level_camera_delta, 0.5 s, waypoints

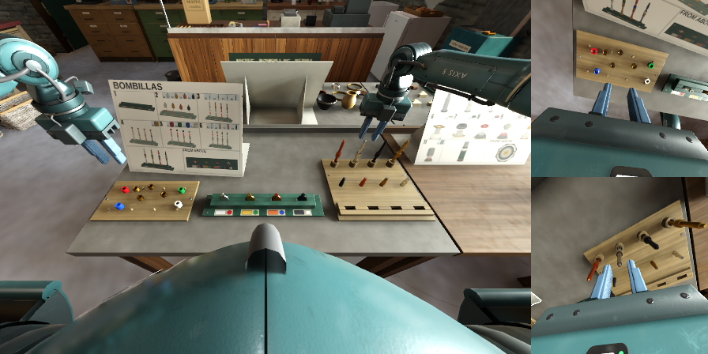R 328 346 465, 0 100 0, 97 0 -25, 28. L -377 302 315, -1 100 0, 100 1 0, 30. Base. Head 0 50. Camera 492, 0 77 64, 100 0 0

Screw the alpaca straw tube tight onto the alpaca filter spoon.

R499579499500500500500 L500500500500500500500 B500500500
